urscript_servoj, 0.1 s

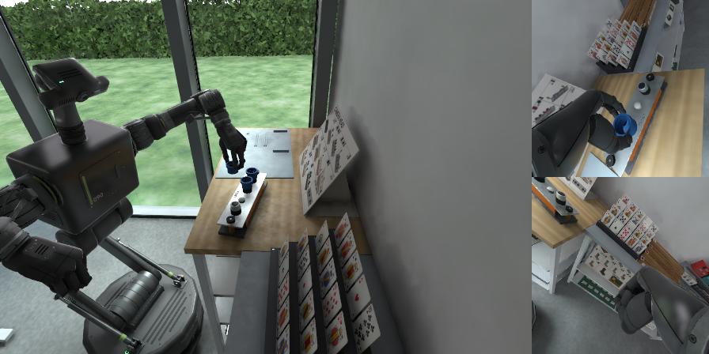R joints 121 93 -78 137 -82 80 -152, 343 -307 166, 0 0 -100, 94 33 0, 0, tips 21 44 80, 17 48 125, 6 43 74, -10 40 66, -22 39 59. L joints 117 70 -84 123 92 -73 27, 440 234 164, -1 2 -100, -87 49 2, 38, tips 15 -18 124, 24 -71 126, 6 -71 126, -10 -43 56, -22 -42 51. Torso joints 182. Base. Camera 837 -506 654, -29 78 -55, 94 33 -3
servoj([2.1108, 1.6296, -1.3608, 2.3967, -1.4376, 1.4024, -2.6571]) # right
rq_move(255) # right
set_thumb([0.021, 0.044, 0.080]) # right
set_index([0.017, 0.048, 0.125]) # right
set_middle([0.006, 0.043, 0.074]) # right
set_ring([-0.010, 0.040, 0.066]) # right
set_little([-0.022, 0.039, 0.059]) # right
servoj([2.0475, 1.2255, -1.4637, 2.1525, 1.6014, -1.2788, 0.4632]) # left
rq_move(154) # left
set_thumb([0.015, -0.018, 0.124]) # left
set_index([0.024, -0.071, 0.126]) # left
set_middle([0.006, -0.071, 0.126]) # left
set_ring([-0.010, -0.043, 0.056]) # left
set_little([-0.022, -0.042, 0.051]) # left
set_torso([0.182])
set_base([0.000, 0.000, 0.0000])

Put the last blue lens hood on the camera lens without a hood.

servoj([2.1133, 1.6291, -1.3582, 2.3951, -1.4342, 1.4048, -2.6574]) # right
set_middle([0.006, 0.043, 0.075]) # right
servoj([2.0301, 1.0535, -1.4840, 2.0978, 1.5246, -1.2588, 0.5854]) # left
rq_move(193) # left
set_thumb([0.017, -0.041, 0.119]) # left
set_index([0.023, -0.060, 0.124]) # left
set_middle([0.006, -0.060, 0.122]) # left
set_little([-0.021, -0.041, 0.052]) # left
set_base([0.000, 0.000, -0.0003])
